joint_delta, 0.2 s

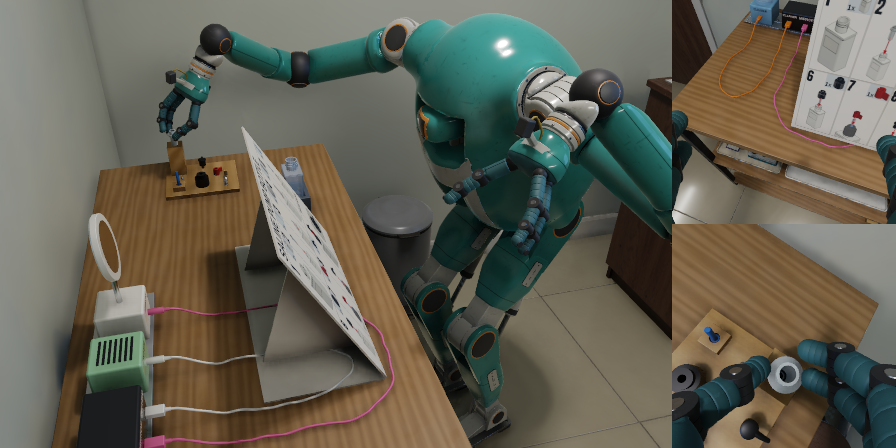R joints 58 64 -2 98 57 -87 91, 633 -391 922, 58 4 -81, 33 -93 19, 19, tips 0 -18 145, 12 18 146, -12 19 146. L joints 7 69 68 141 -102 94 -60, 393 434 1056, 79 4 -61, 3 -100 -3, 126, tips 0 75 145, 12 -74 147, -12 -74 147. Torso joints 388. Base. Camera 932 1006 1542, -39 -74 -55, -88 47 -2

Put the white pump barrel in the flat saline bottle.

R523508502496511479501498t500502499i500500500m500499499
